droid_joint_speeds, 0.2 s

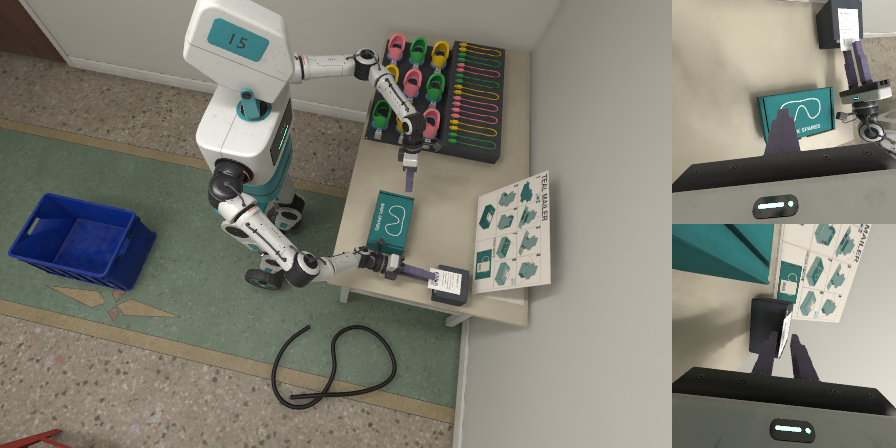R joints 72 30 -122 72 -29 -53 47, 722 -226 860, 98 1 -17, 17 1 98, 25. L joints 87 27 -86 78 91 -70 51, 583 57 961, 17 -34 -93, -1 -94 34, 0. Torso joints 385. Base. Camera 461 -688 2159, -8 41 -91, 97 24 2

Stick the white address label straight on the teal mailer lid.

[-0.02, -0.05, 0.02, -0.11, -0.01, 0.06, 0.02, 0.80, 0.00, 0.00, 0.00, 0.01, 0.00, 0.00, 0.01, 1.00, 0.000, 0.000, 0.000, 0.00]
